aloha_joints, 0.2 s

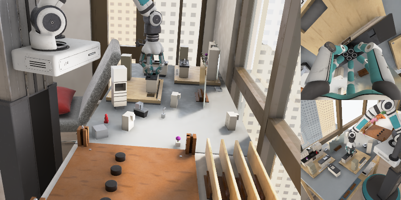R joints -50 26 118 2 33 32, 362 372 102, 3 6 -100, 96 29 4, 36, tips 0 -27 146, 26 -9 146, 15 20 146, -15 20 146, -26 -9 146. Torso joints 762. Base. Camera 851 -969 518, -32 87 -37, 93 36 4
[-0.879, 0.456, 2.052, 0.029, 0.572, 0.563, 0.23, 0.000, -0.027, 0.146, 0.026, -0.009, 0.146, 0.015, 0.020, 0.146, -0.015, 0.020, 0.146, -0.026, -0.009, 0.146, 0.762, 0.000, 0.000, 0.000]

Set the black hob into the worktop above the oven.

[-0.882, 0.481, 2.013, 0.018, 0.633, 0.576, 0.13, 0.000, -0.021, 0.144, 0.019, -0.007, 0.143, 0.014, 0.015, 0.144, -0.013, 0.014, 0.144, -0.019, -0.008, 0.143, 0.762, 0.000, 0.000, 0.000]
